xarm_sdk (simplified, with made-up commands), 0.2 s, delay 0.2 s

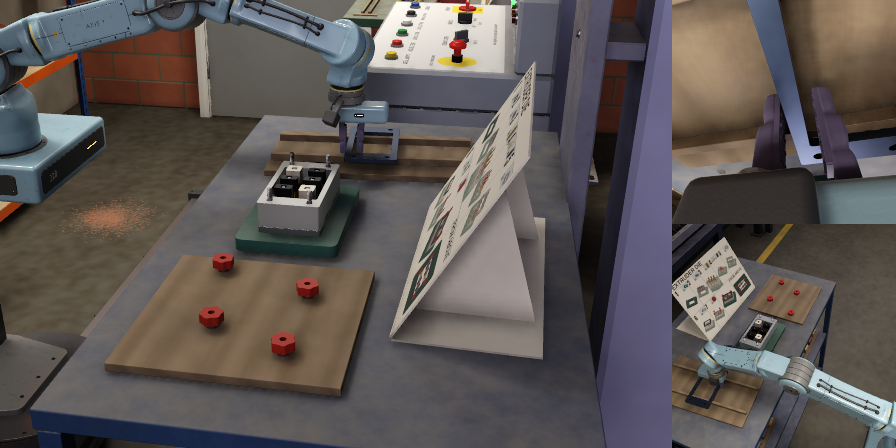R 768 15 32, 0 1 -100, 100 7 0, 20. Base. Camera 1025 -1549 615, -16 89 -43, 98 18 0
arm.set_servo_cartesian([767.8, 14.6, 31.6, 179.9, -0.3, 94.1])
arm.set_gripper_position(232)
base.move(0.0, 0.0, 0.0)

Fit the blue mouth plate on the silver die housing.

arm.set_servo_cartesian([767.7, 14.5, 31.6, 179.9, -0.3, 94.3])
arm.set_gripper_position(0)
base.move(0.0, -0.1, 0.0)
